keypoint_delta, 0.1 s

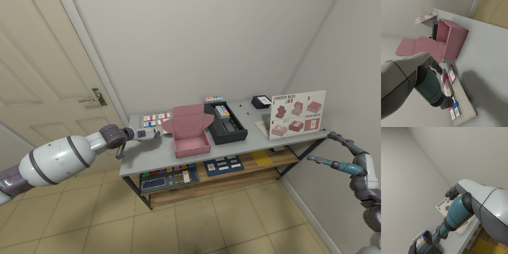R 548 426 313, -53 12 84, 76 -37 54, 119, tips 21 -14 152, 30 130 154, 6 130 154. L -255 582 528, -16 68 71, -98 0 -22, 57, tips 21 -6 153, 21 -111 155, 9 -56 79. Base. Head 0 45. Camera 700, 0 70 71, 100 0 0

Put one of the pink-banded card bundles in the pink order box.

R500500500501501501501501501 L540487478515504499485505492t500490500i501511501m500501501 B500500500
